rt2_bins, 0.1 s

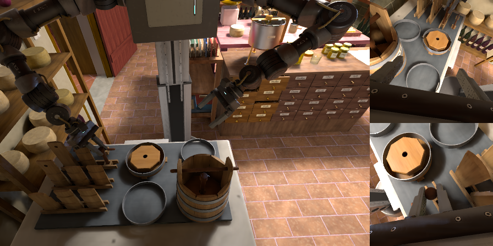R 419 -357 126, 25 52 -82, 89 -45 -1, 21. L 416 75 255, 11 -76 -64, -99 -14 0, 110. Base. Camera 973 -92 774, -71 10 -70, 16 99 -1

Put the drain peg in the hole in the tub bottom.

0 128 128 137 128 128 128 255 128 128 128 128 128 128 0 128 128 128
